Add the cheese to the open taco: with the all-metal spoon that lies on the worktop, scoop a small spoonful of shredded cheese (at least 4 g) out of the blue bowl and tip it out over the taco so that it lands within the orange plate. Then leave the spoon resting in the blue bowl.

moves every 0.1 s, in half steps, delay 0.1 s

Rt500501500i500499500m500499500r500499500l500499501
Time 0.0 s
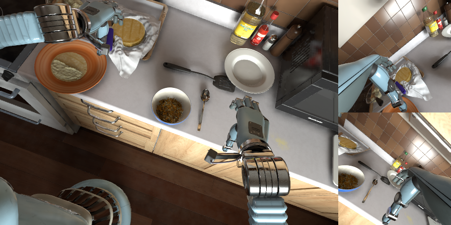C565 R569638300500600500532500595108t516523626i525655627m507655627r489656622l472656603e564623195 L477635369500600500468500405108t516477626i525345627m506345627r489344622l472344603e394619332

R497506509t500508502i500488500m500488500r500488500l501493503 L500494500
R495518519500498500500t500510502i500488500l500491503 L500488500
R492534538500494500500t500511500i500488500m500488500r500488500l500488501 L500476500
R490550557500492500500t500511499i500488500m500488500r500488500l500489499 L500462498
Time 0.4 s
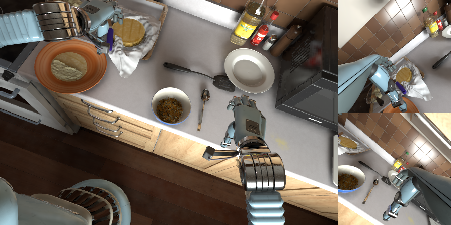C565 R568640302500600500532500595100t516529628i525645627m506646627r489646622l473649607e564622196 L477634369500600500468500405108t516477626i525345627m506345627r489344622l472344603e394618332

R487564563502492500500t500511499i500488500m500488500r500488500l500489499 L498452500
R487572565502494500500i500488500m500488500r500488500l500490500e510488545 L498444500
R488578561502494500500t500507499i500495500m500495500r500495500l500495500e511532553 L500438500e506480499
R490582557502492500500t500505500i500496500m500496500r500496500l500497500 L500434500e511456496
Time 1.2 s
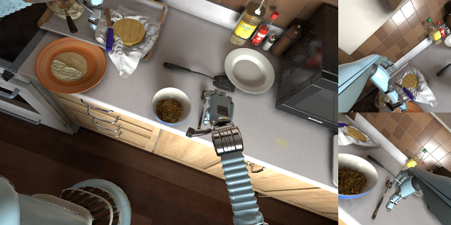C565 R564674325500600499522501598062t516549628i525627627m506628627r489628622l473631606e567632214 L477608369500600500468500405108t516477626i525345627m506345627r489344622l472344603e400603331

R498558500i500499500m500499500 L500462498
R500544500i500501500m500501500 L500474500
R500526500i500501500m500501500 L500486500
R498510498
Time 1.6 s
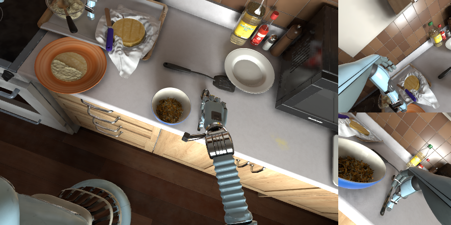C565 R564686326500600500522500598060t516550628i525627627m506627627r489628622l473631606e566640214 L477600369500600500468500405108t516477626i525345627m506345627r489344622l472344603e402598330

hold
hold
R500502500
R498510498
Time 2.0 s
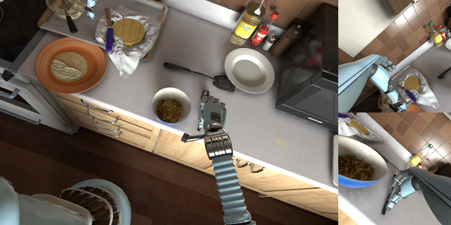C565 R564687326500600500522500598061t516550628i525627627m506627627r489628622l473631606e565641214 L477600369500600500468500405108t516477626i525345627m506345627r489344622l472344603e402597330

R497518496
R497518496
R498514498
R498514498
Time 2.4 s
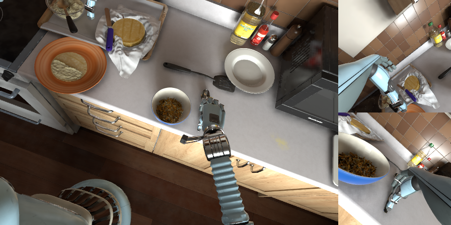C565 R564689325500600500522500598061t516550628i525627627m506627627r489628622l473631606e565642213 L477600369500600500468500405108t516477626i525345627m506345627r489344622l472344603e402597330

hold
hold
R496508489496502503500m501501502
R492506479496506503500m501501503
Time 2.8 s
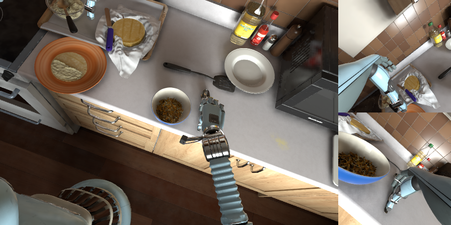C565 R564689325501600501522499597060t516550628i525627627m506627626r489628622l473631606e565643213 L477600369500600500468500405108t516477626i525345627m506345627r489344622l472344603e402597330

R488506468498510500500
R487502460498512500500
R486502456498512500500m500499500
R489502457498512500500
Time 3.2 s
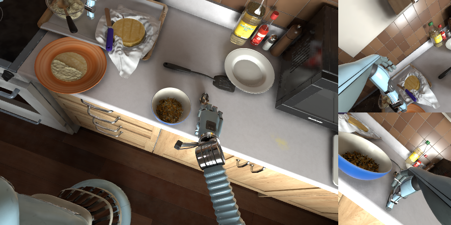C565 R562690319500600501529499596061t516550628i525628627m507629628r489628622l473631606e564643208 L477600369500600500468500405108t516477626i525345627m506345627r489344622l472344603e402597330

R487502460498512500500
R487502460498512500500m500499499
R487504460498512500500m500498499
R490506463498512500500
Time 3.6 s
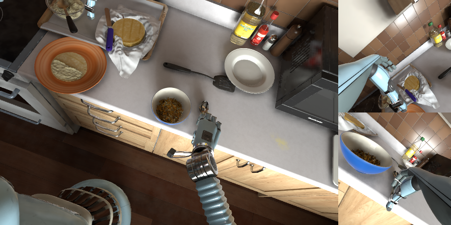C565 R559690309501600501538499592061t516550628i525628627m506628628r489628622l473631606e563642200 L477600369500600500468500405108t516477626i525345627m506345627r489344622l472344603e402597330

R491506469498510500500
R492504475498508500500
R495496485
R499486494
